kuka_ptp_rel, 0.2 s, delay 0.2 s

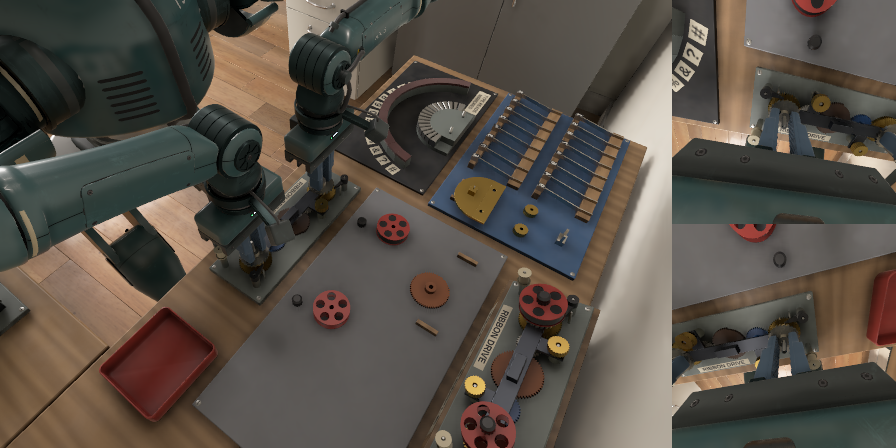R joints 117 30 -114 125 -76 70 -92, 333 -87 39, 0 0 -100, -1 -100 0, 15. L joints 95 33 -92 124 94 -89 91, 334 80 39, 0 1 -100, -1 -100 -1, 15. Torso joints 262. Base. Camera 604 -290 550, -31 49 -81, 82 57 2

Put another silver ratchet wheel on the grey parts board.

R: PTP_REL {A1 1.96, A2 0.76, A3 2.26, A4 -0.72, A5 3.41, A6 2.52, A7 -1.44}
R: GRIP(0.0)
L: PTP_REL {A1 2.12, A2 -0.08, A3 2.38, A4 -0.81, A5 3.48, A6 -2.04, A7 -0.43}
L: GRIP(0.0)
